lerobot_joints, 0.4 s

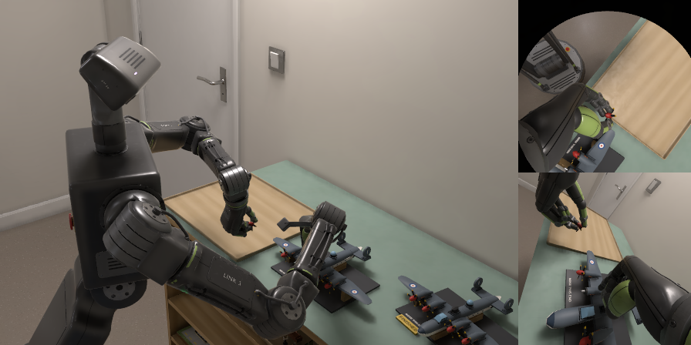R joints 50 13 -53 82 71 -64 -34, 496 70 91, 2 17 -99, 17 97 17, 0, tips 21 44 80, 17 48 125, 6 44 74, -10 40 66, -22 38 59. L joints 69 43 -89 128 57 -107 -91, 386 222 102, 73 31 -61, 68 -15 72, 11, tips 14 -32 124, 24 -58 125, 6 -57 125, -10 -41 61, -21 -40 55. Torso joints 460. Base. Camera -28 -1123 969, 28 85 -45, 95 -31 1
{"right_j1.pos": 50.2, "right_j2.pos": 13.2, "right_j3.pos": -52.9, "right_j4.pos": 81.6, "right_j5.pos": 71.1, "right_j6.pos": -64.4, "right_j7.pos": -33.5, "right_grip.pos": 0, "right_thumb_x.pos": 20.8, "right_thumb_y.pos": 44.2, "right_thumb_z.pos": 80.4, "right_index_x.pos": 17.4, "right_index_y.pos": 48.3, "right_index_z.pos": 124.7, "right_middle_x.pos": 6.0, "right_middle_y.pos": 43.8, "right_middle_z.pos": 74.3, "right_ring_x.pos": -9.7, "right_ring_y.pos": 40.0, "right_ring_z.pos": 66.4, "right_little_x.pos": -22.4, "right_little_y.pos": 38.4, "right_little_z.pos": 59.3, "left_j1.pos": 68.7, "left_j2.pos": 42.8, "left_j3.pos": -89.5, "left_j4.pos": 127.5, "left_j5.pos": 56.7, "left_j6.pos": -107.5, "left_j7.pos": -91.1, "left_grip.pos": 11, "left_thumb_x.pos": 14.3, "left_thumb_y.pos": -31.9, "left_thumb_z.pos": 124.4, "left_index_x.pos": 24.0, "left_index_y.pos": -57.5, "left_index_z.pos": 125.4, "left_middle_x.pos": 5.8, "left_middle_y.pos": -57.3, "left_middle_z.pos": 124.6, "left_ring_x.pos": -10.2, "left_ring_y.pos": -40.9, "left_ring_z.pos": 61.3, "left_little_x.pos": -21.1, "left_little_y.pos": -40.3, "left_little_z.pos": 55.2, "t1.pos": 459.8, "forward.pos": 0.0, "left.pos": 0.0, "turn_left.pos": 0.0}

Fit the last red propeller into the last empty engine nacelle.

{"right_j1.pos": 50.2, "right_j2.pos": 13.2, "right_j3.pos": -53.0, "right_j4.pos": 81.7, "right_j5.pos": 71.0, "right_j6.pos": -64.4, "right_j7.pos": -33.3, "right_grip.pos": 0, "right_thumb_x.pos": 20.7, "right_thumb_y.pos": 44.3, "right_thumb_z.pos": 80.5, "right_index_x.pos": 17.4, "right_index_y.pos": 48.6, "right_index_z.pos": 124.9, "right_middle_x.pos": 6.1, "right_middle_y.pos": 43.9, "right_middle_z.pos": 75.1, "right_ring_x.pos": -9.7, "right_ring_y.pos": 40.0, "right_ring_z.pos": 66.3, "right_little_x.pos": -22.4, "right_little_y.pos": 38.4, "right_little_z.pos": 59.2, "left_j1.pos": 80.8, "left_j2.pos": 10.5, "left_j3.pos": -115.0, "left_j4.pos": 114.5, "left_j5.pos": 48.5, "left_j6.pos": -108.8, "left_j7.pos": -69.3, "left_grip.pos": 0, "left_thumb_x.pos": 15.4, "left_thumb_y.pos": -36.3, "left_thumb_z.pos": 123.4, "left_index_x.pos": 23.4, "left_index_y.pos": -54.6, "left_index_z.pos": 124.5, "left_middle_x.pos": 5.8, "left_middle_y.pos": -57.6, "left_middle_z.pos": 125.0, "left_ring_x.pos": -10.4, "left_ring_y.pos": -41.1, "left_ring_z.pos": 61.3, "left_little_x.pos": -20.6, "left_little_y.pos": -40.2, "left_little_z.pos": 54.9, "t1.pos": 459.7, "forward.pos": 0.0, "left.pos": 0.0, "turn_left.pos": 0.0}
